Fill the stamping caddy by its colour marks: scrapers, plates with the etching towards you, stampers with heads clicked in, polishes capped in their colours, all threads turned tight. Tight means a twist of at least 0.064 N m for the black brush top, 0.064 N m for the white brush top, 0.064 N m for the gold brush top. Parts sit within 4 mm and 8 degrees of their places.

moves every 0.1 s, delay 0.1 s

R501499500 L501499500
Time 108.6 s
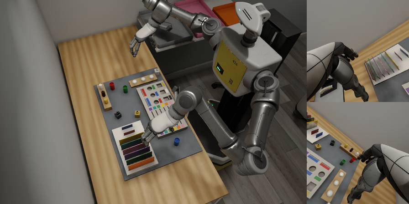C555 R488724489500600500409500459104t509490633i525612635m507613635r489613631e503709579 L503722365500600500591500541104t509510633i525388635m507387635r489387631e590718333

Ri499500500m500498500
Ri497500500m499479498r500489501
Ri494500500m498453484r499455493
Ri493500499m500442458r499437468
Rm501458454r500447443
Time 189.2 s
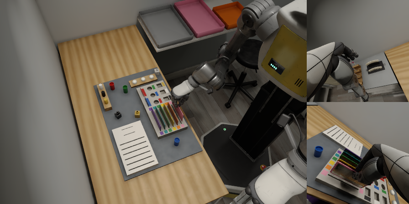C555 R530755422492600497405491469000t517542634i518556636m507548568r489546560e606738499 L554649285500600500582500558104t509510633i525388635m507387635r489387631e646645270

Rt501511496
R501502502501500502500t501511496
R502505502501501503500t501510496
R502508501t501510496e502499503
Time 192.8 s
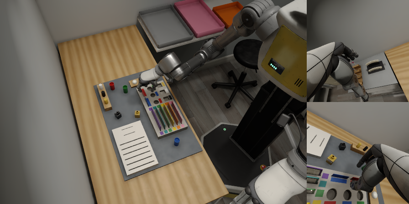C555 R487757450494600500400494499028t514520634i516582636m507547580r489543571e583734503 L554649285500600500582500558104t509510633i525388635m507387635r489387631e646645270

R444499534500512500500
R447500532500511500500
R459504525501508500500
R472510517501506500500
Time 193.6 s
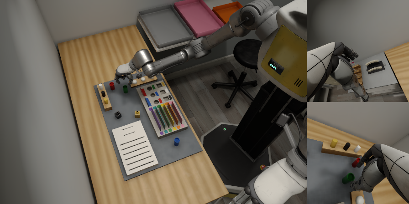C555 R458766467497600500402497518028t514520634i516582636m507547580r489543571e564729499 L554649285500600500582500558104t509510633i525388635m507387635r489387631e646645270

R502507500
hold
hold
hold
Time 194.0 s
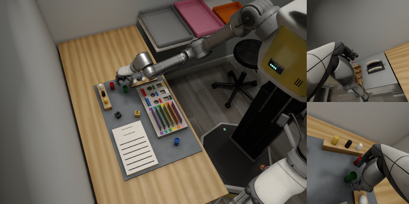C555 R458769467497600501402497518028t514520634i516582636m507547580r489543571e566729498 L554649285500600500582500558104t509510633i525388635m507387635r489387631e646645270

hold
hold
R501499499
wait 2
R501499500
hold
R501500500t500502500i500497500
R501504501499501500500t501505500i500494500
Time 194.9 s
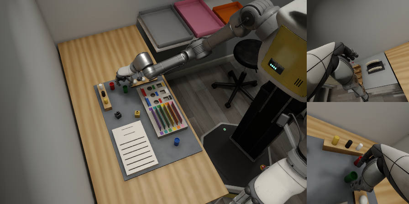C555 R458769467497600501402497518028t514520634i516582636m507547580r489543571e566730498 L554649285500600500582500558104t509510633i525388635m507387635r489387631e646645270

R501508502t501505500
R501511501t501505500i500494500
R501511500500500501500t501504500i500494500
R501508501t501504500i500494500
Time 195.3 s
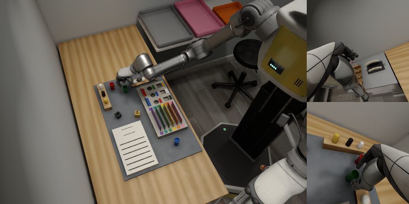C555 R458773467497600500402497519020t514525634i516576636m507547580r489543571e566730497 L554649285500600500582500558104t509510633i525388635m507387635r489387631e646645270

R501504501t501504500i500494500
R501501500t501504500i501494500
Rt501504500i501493500
Rt500503499i500495498
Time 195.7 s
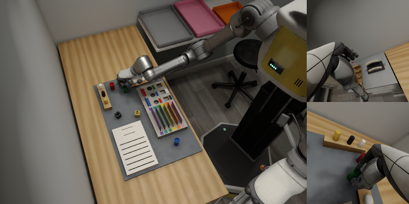C555 R458775467496600500402496519013t515529634i516570636m507547580r489543571e567731496 L554649285500600500582500558104t509510633i525388635m507387635r489387631e646645270

R502498500t501509498i501490497m500500498r500501498
R506492500t501515496i502486495m500500496r500500497
R513482501t501516496r500500497
R524468501t501516496i502486496m500500497r500500497
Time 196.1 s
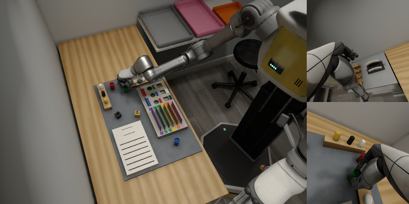C555 R459774467496600500402496519012t515529634i517568635m507547578r489544569e567731497 L554649285500600500582500558104t509510633i525388635m507387635r489387631e646645270

R534459501t501516496m500500497r500500497
R546462501t501516496m500500497r500500497e523501518
R554472501t501515496m500500497r500501497e530502518
R552485501t501515496i502485495m500500497r500501497
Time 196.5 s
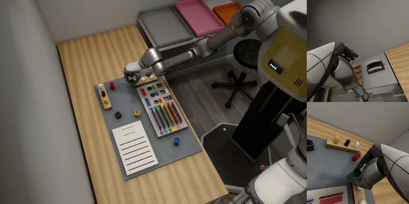C555 R472760467495600500402495519012t515530634i516568636m507548574r489543565e576731503 L554649285500600500582500558104t509510633i525388635m507387635r489387631e646645270

R545495500t501515496m500500497r500501497
R533500500501499499500t501515496m500500497
R522504500t501515496m500500497r500501498
R512511500500500499500t501515496m500501498
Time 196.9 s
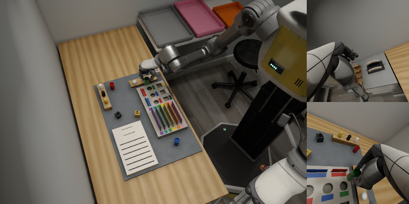C555 R491756467495600501402495519012t515530634i516568635m507548570r489545562e590733507 L555649285500600500582500558104t509510633i525388635m507387635r489387631e646645270

R505518500t501515496m500501498r500501499
R502517501t501515496r500501499
R501513501t501515496
R501507501t501515496
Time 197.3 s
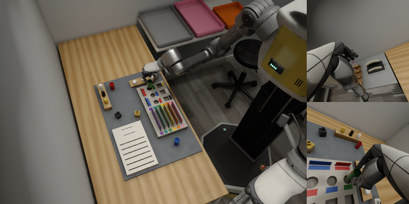C555 R494762467496600501402496519012t515530634i516568635m507549568r489546560e594734507 L554649285500600500582500558104t509510633i525388635m507387635r489387631e646645270

Rt501515496
Rt501515496
R501499500t501515496
Rt501515496
R501501501499500499500t501515496
R501503501t501515496
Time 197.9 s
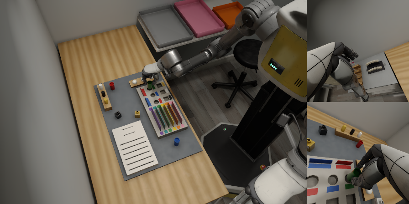C555 R494764467496600501402496519012t515530634i516568635m507549567r489546560e595734506 L554649285500600500582500558104t509510633i525388635m507387635r489387631e646645270

R500505501499500499500t501515496
R501506501t501515496
R501505500t501515496
R501505500t501515496
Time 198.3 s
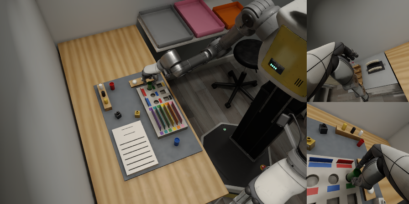C555 R494767467498600499402498519012t515530634i516568635m507549567r489546560e595735506 L554649285500600500582500558104t509510633i525388635m507387635r489387631e646645270

R501504500t501515496
R501504501t501515496
Rt501515496
Rt501515496
